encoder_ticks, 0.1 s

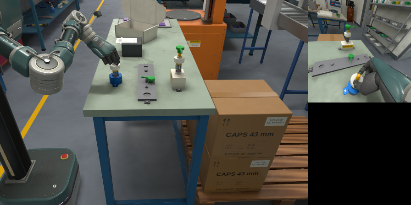R joints 66 32 -75 125 29 -107 125, 502 -15 100, 27 30 -91, 76 -65 1, 4, tips 19 32 123, 16 60 123, 7 44 67, -10 41 60, -21 40 54. Torso joints 675. Base. Camera 619 -1002 554, 5 83 -56, 100 -5 2
2795,2408,1193,3466,2376,831,3474,4,19,32,123,16,60,123,7,44,67,-10,41,60,-21,40,54,675,0,0,2048

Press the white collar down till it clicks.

2789,2407,1172,3455,2372,843,3480,2,16,34,123,16,59,123,6,44,67,-11,41,60,-21,40,54,674,0,0,2048
